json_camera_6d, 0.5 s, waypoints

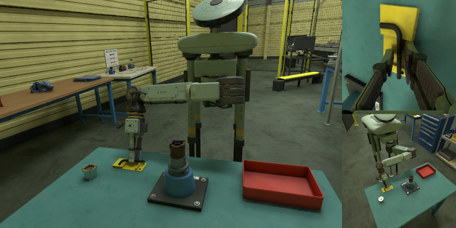R -147 169 842, -5 99 -13, 21 13 97, 17. Base. Camera 451, -5 -94 -32
{"arm": {"position": [-0.147, 0.169, 0.842], "rotation": [-0.978, -0.018, 0.210, 0.206, 0.133, 0.970], "gripper": 0.017}, "base": [0.000, 0.000, 0.000]}

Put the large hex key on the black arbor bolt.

{"arm": {"position": [-0.147, 0.169, 0.842], "rotation": [-0.977, -0.019, 0.210, 0.206, 0.133, 0.969], "gripper": 0.000}, "base": [0.000, 0.000, 0.000]}
